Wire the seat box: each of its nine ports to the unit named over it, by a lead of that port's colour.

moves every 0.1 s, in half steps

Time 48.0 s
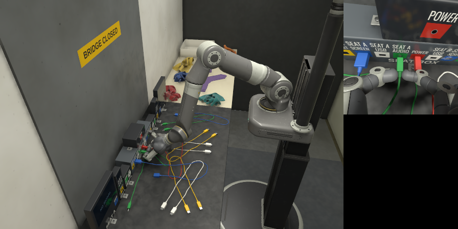C535 R454751515430568522525494597006t500483658i530622659m500512660r470622659e535612516

Rt500504498i500495504m500495497r500496504
Rt500505498i500495504m500494497
Rm500493497r500496503
Rt500506497i500497503m500492496r500499500
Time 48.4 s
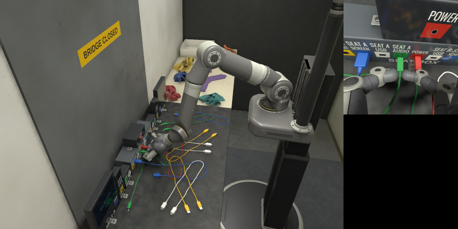C535 R454751515430568522525494597006t500483658i530617663m500512660r470617664e535612516

hold
Rt500507497i500498502m500490495r500498502
Ri500502499r500496503
Rt500508496i500502498m500489494
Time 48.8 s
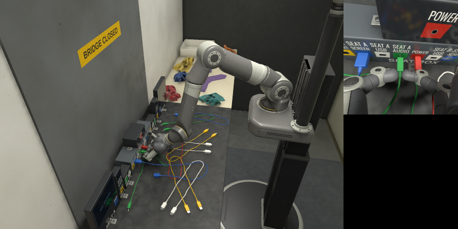C535 R454751515430568522525494597006t500483658i530616664m500512660r470614665e535612516

Rm500488494r500499500
Rt500509495i500501499m500487493r500498501
hold
Ri500503498m500485492r500497502
hold
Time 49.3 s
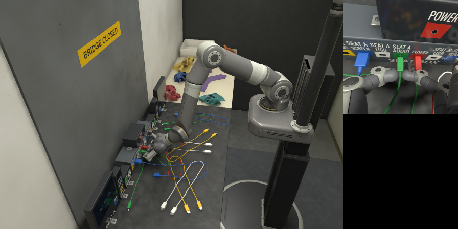C535 R454751515430568522525494597006t500483658i530614666m500512660r470612667e535612516

Rt500510494i500507494m500484491r500508494
Ri500508493r500514489
Ri500510491
Rr500509493
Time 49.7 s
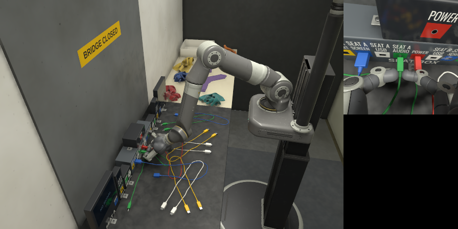C535 R454751515430568522525494597006t500483658i530622659m500512660r470622659e535612516

hold
hold
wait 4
R496494501
R494490503
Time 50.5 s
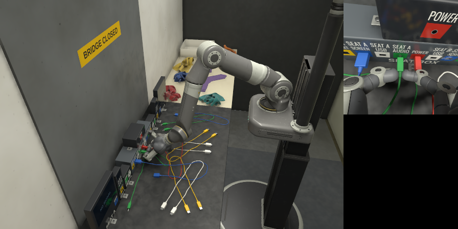C535 R454750515430568522525494597006t500483658i530626655m500512660r470627655e535611516

R490490504
R486496505
R481496507
R477496508
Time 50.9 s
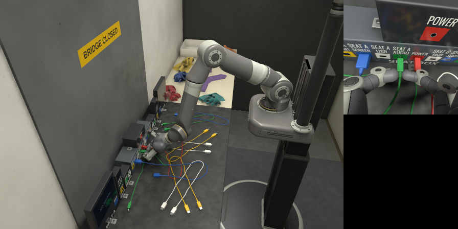C535 R454749515431569522525494597006t500484658i530626655m500512660r470627655e536611517

R473498509
R470498509
R473498509
hold
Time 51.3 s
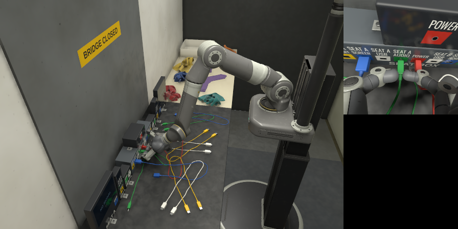C535 R453749515431569522525494597007t500484656i530626655m500513659r470627655e535611517

hold
R487496507t500505498m500491496
R498496504t500501500m500499500
R506498503t500499500m500501500
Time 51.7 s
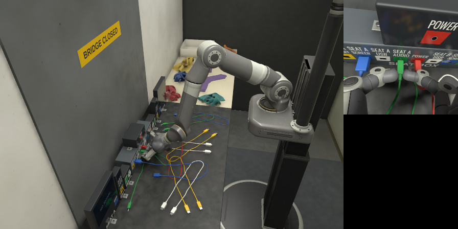C535 R453749515430568522525494597008t500483657i530626655m500514660r470627655e535611517

R507498502t500497500m500502500
R506498500500498500500t500496499m500503499
Rt500495500m500506500
R503500500i500499501r500499501
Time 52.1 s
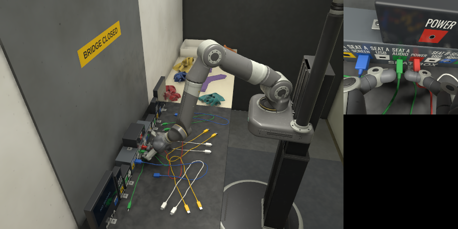C535 R454749515430568522524494597015t500479657i530626655m500517659r470627655e536611517

Rt500498501
hold
Ri500499501r500499501
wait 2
R503506500
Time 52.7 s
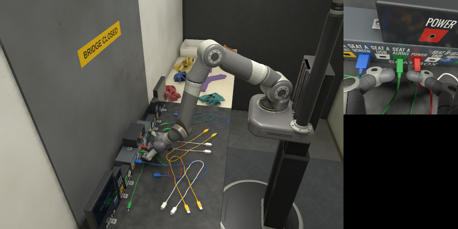C535 R454749515430568522524494597020t500477658i530625657m500521660r470625657e536610517

R503512500
R503510500
hold
Rm500501501
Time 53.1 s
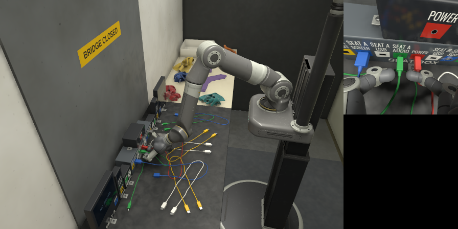C535 R455751515430568522524494597020t500477658i530625657m500520659r470625657e535612517

hold
Rt500504500m500497501
Rt500505500m500496501
hold
Rt500504500m500495500
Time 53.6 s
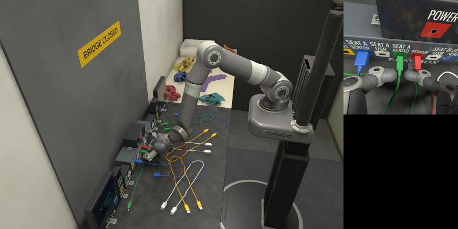C535 R455751515430568522524494597012t500481658i530625657m500517660r470625657e535612517

Rt500503500m500495500
Rt500498500m500495500
Rm500495500
Rm500495500
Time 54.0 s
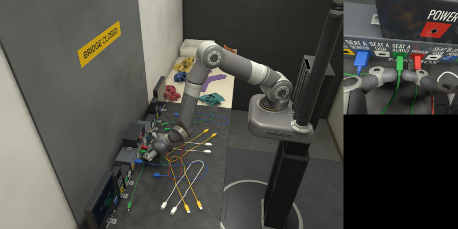C535 R455751515430568522524494597008t500481658i530625657m500511660r470625657e535612517

Rm500495500
Rm500495500
R499500499m500495500
Rt500502500m500499499
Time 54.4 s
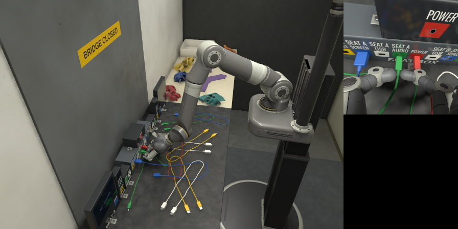C535 R455751515430568522524494597006t500479658i530625657m500509661r470625657e535611517

Rt500511495i500496503m500485490r500498502
Rt500520489i500493506m500473479r500494505
Rt500526483i500493506m500464468r500491508
Ri500492506r500492507
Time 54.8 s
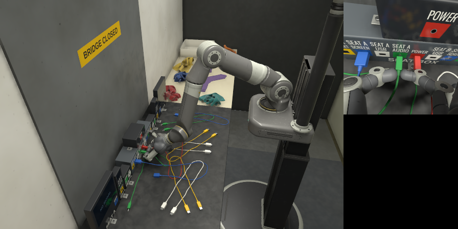C535 R455750515430568522524494597005t500481659i530618662m500509661r470619662e535611517

Rt500526482i500492506m500463468r500492506
Ri500492506m500462467r500492506
Rt500526481i500492505r500494505
Ri500492505
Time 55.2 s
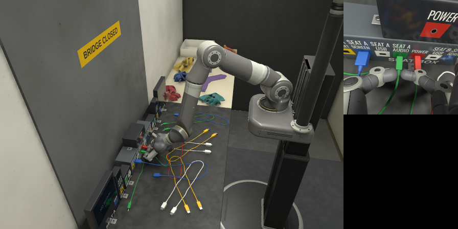C535 R455750515430568522524494597005t500482659i530609669m500510661r470608670e535611517

Rt500527481i500492505m500461466r500499500
Ri500492505r500497501
Ri500492504r500495503
Ri500495502r500493504
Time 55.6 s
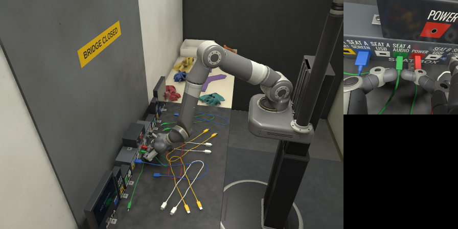C535 R455750515430568522524494597004t500482659i530599675m500510662r470605672e535611517

Ri500497501r500493504
Rt500527480i500496501r500496502
Rr500497501
Ri500509495r500508495
Ri500521488r500522486
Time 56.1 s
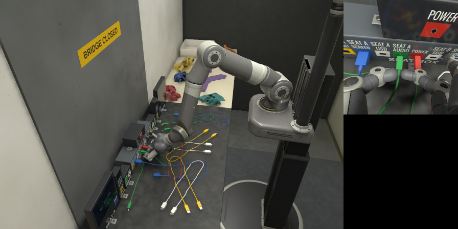C535 R455750515430568522524494597004t500482659i530596675m500510662r470600674e535611517

Ri500522486r500522485
Ri500519487r500519485
Ri500513490
hold
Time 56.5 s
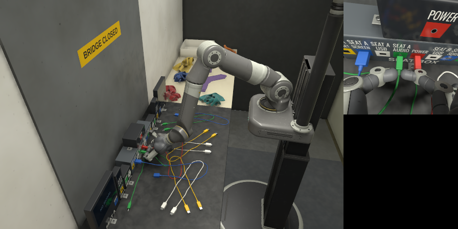C535 R455750515430568522524494597004t500482659i530619661m500510662r470620661e535611517

Ri500505496
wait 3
R494500503
R493500504
R487498507
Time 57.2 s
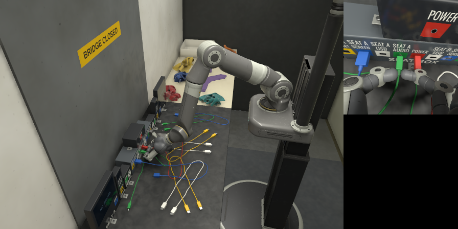C535 R455750515430568522524494597004t500482659i530626655m500510662r470623658e535611517

R481498507
R476498509
R473500509
R471500511
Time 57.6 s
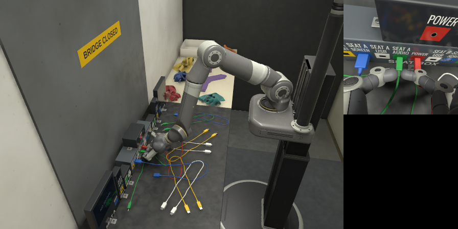C535 R453750515430568522524494597005t500482659i530626655m500510662r470623658e535612517

R473502509
hold
R470502509
hold
hold
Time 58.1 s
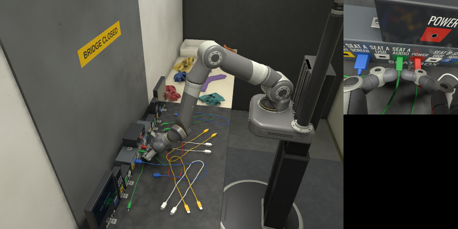C535 R453750515431568522524494597005t500482659i530626655m500510662r470623658e535612517

R486502505499500501500t500498499i500498501m500497494r500503497
R500502503t500494498m500514497
R508502500t500493498m500516497
R516498499t500493499m500518499
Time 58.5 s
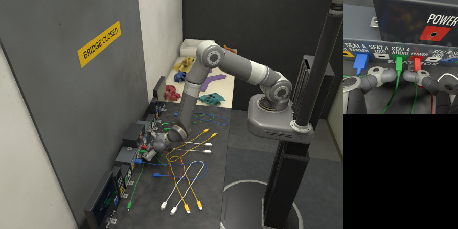C535 R454750516430568522524494597016t500479658i530624657m500518658r470623658e535611517

R514496498t500497500i500501500m500512500
R509494497t500500501m500501501
R509486497t500501501m500495502
R513476496
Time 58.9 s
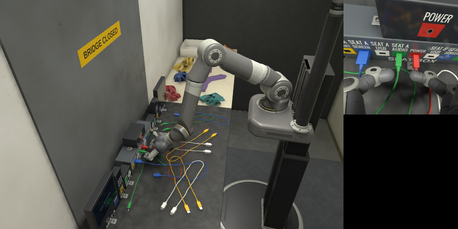C535 R456749515430568522524494597027t500476658i530625656m500526659r470623658e536609517

R527474485499494493500t500501500m500495501
R540476470498488483500
R547474448495478474500
R549476426494466467500
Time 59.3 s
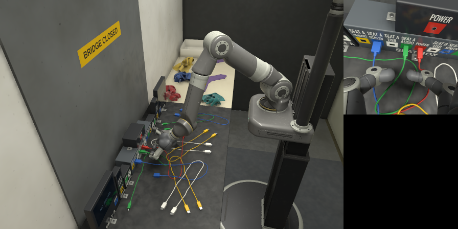C535 R465743508436576514514494599021t500476658i530625657m500521660r470623658e543600517

R543480412492462469500
R534484402491460473500
R524488395489460477500
R518490394489460483500
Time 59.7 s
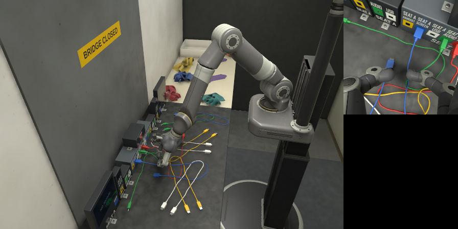C535 R473740486452588492484500599021t500477658i530625657m500521660r470623658e551593511

R514494393489460488500
R510496391489462494500
R503498393489462500500
R497502392489462505500
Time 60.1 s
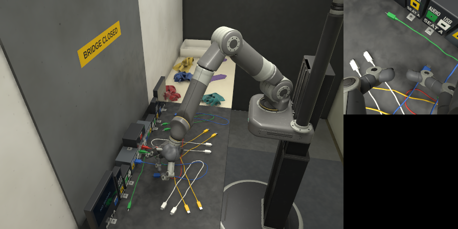C535 R476739462462589473456508589021t500477658i530625657m500521660r470623658e549595509

R492504392488462511500
R485506393488462517500
R473508396487462524500
R463512403488464531500
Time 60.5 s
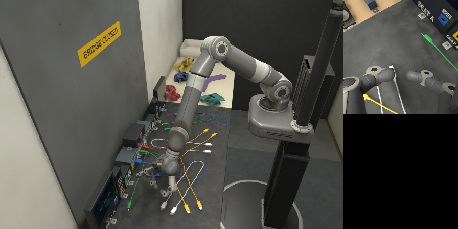C535 R473740437463581455430507571021t500477658i530625657m500521660r470623658e538607517

R453516424491468534500
R451516445492474535500
R454514472492484527500
R461512493495492515500
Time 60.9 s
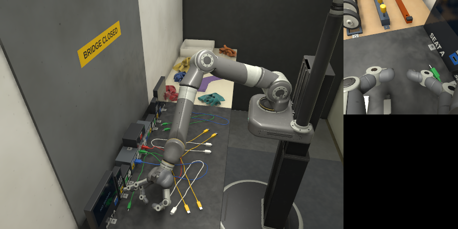C535 R464743424456570444417493556021t500477658i530625657m500521660r470623658e528625525

R476508501497498508500
hold
hold
hold
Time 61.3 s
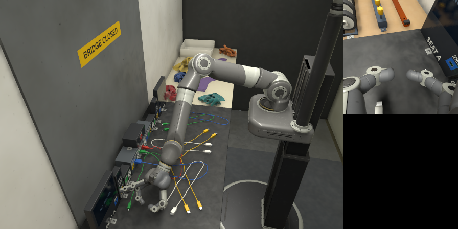C535 R461744424454568442417491555021t500477658i530625657m500521660r470623658e526629527

Ri500496504r500498501
Ri500487510r500490508
Ri500479516r500485512
Ri500485511r500494505
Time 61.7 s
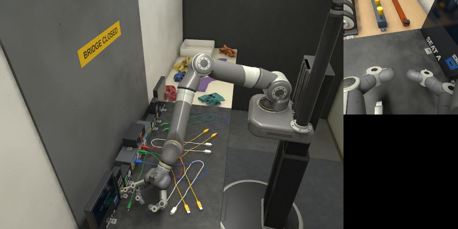C535 R461744424454568442417491555021t500477658i530614666m500521660r470612668e526630527

Ri500488507r500498501
Ri500499500r500499500
Ri500507495r500500499
Ri500509494r500505497
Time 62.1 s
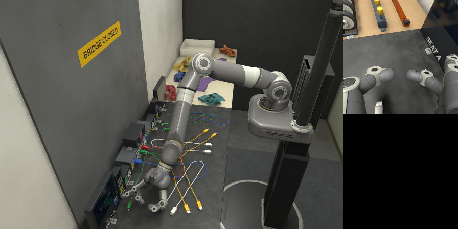C535 R461744424454568442417491555021t500477658i530601674m500521660r470605672e526630527

Ri500509494
Ri500508495
Rr500503498
Ri500505496r500501499
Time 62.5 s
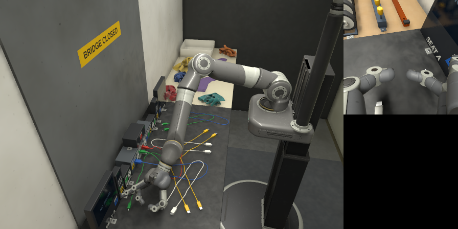C535 R461744424454568442417491555021t500477658i530608670m500521660r470609669e526630527

Ri500501499
R499502501
R494502503501498499500i500504497r500504498
R490504504
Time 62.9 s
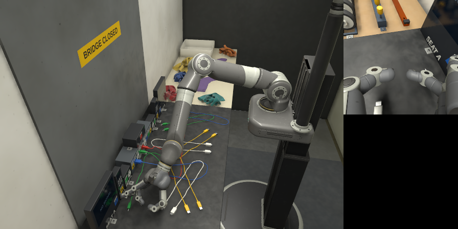C535 R460745424455568442417491555021t500477658i530605672m500521660r470607671e526630527

R489504503r500503498
R490506504r500496502
R487506504r500493503
R487506504r500495502
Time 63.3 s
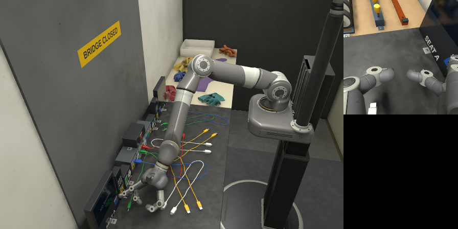C535 R457746425455568442417491554021t500477658i530606672m500521660r470605672e526631527

R490506504r500493503
R491504503r500491504
R491502503r500490504
Rr500492503
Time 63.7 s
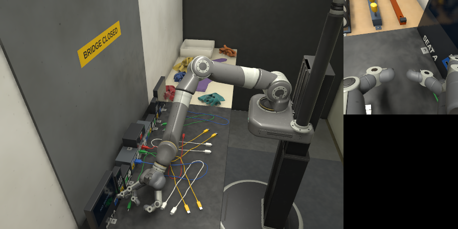C535 R455747425455568442417491554021t500477658i530606672m500521660r470596675e525633527

Rr500493502
R501500501r500493501
Rr500493501
Ri500506496r500501501
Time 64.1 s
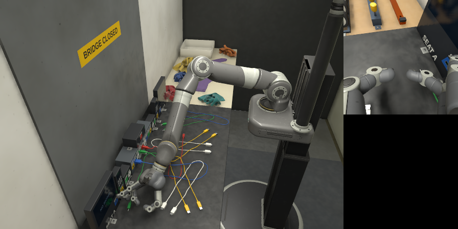C535 R455747426455568442417491554021t500477658i530606672m500521660r470587677e525633527

Ri500504497r500501501
Ri500499500r500502501
Ri500497502r500501500
R500500500i500499500r500502500
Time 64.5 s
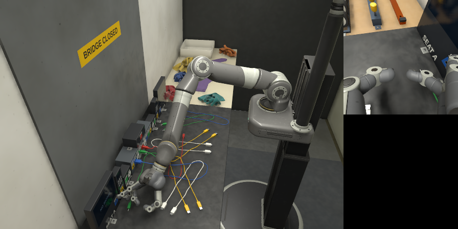C535 R455747426455568442417491554021t500477658i530603674m500521660r470589678e525633527

hold
Ri500502499
Ri500505497
hold
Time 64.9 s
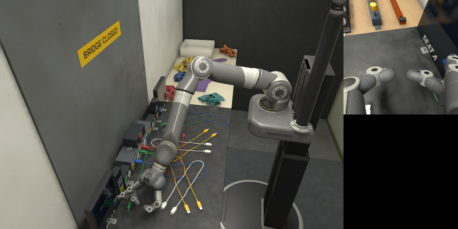C535 R455747426455568442417491554021t500477658i530602674m500521660r470591678e525633527

Ri500503498
hold
hold
R503504509500486503500
R502508517500470503500
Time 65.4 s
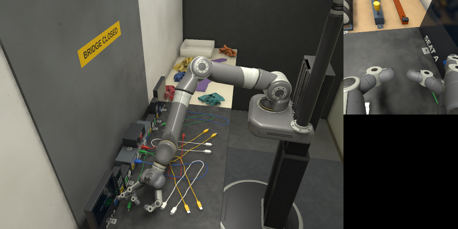C535 R456748426459568439413490548021t500477658i530601675m500521660r470591678e525634529

R501514524500466500500
R499518523499468499500
R501520516499476499500
R504518513500484500500
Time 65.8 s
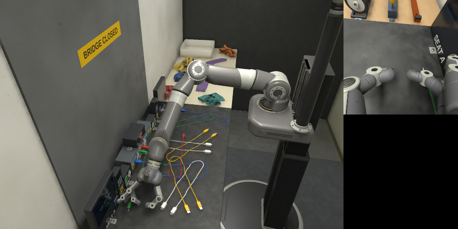C535 R456752431473568432405490529021t500477658i530601675m500521660r470591678e523643538

R508510509500492500500
R513504502
R520502501
R527500502
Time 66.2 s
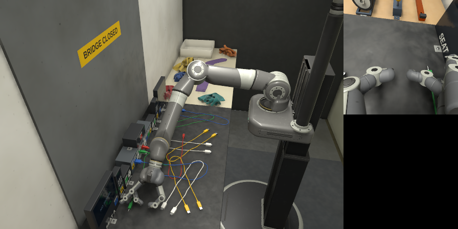C535 R460753431474568431404490527021t500477658i530601675m500521660r470591678e523644541

R535498502
R538500502
R537500501
R534500501
